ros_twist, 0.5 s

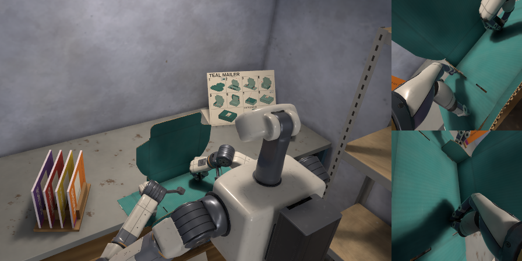R 550 -130 862, 32 -23 -92, 60 80 1, 0, tips 12 31 123, 21 41 122, 6 43 122, -10 43 56, -22 42 51. L 489 125 879, 16 -5 -98, -92 34 -17, 96, tips 15 12 122, 22 -104 125, 7 -106 125, -10 -40 66, -21 -39 60. Base. Camera -474 625 1923, 69 -49 -54, -53 -84 8

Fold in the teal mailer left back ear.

right_twist: {linear: {x: 0.000, y: 0.000, z: 0.000}, angular: {x: 0.00, y: 0.00, z: 0.00}}
right_gripper: {position: 0.000}
right_thumb: {thumb_x: 0.000, thumb_y: 0.000, thumb_z: 0.000}
right_index: {index_x: 0.000, index_y: 0.000, index_z: 0.000}
right_middle: {middle_x: 0.000, middle_y: 0.000, middle_z: 0.000}
right_ring: {ring_x: 0.000, ring_y: 0.000, ring_z: 0.000}
right_little: {little_x: 0.000, little_y: 0.000, little_z: 0.000}
left_twist: {linear: {x: 0.009, y: 0.035, z: 0.074}, angular: {x: 0.00, y: 0.00, z: 0.00}}
left_gripper: {position: 0.096}
left_thumb: {thumb_x: 0.000, thumb_y: 0.000, thumb_z: 0.000}
left_index: {index_x: -0.001, index_y: 0.000, index_z: 0.000}
left_middle: {middle_x: 0.000, middle_y: 0.000, middle_z: 0.000}
left_ring: {ring_x: 0.000, ring_y: 0.000, ring_z: 0.000}
left_little: {little_x: 0.000, little_y: 0.000, little_z: 0.000}
cmd_vel: {linear: {x: 0.000, y: 0.000}, angular: {z: 0.000}}
